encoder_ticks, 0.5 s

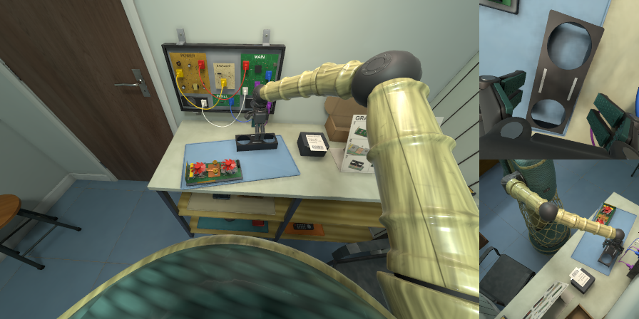R joints 110 -1 45 67 -48 -62 118, 871 124 96, -1 0 -100, 93 36 -1, 112. Torso joints 715. Camera 127 21 679, 65 18 -74, 27 -96 0
3301,2035,2564,2809,1499,1345,3387,112,715

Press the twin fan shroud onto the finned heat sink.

3293,2031,2557,2807,1497,1356,3386,112,715
